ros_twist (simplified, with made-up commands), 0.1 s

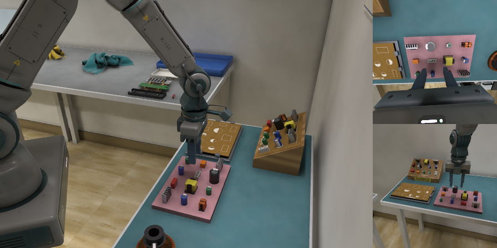R 525 44 104, 0 -1 -100, -54 -84 1, 42. Camera 307 -649 616, 24 84 -49, 96 -28 -2

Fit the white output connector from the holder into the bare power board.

twist: {linear: {x: 0.026, y: 0.010, z: -0.083}, angular: {x: -0.02, y: 0.00, z: -0.11}}
gripper: {position: 0.042}
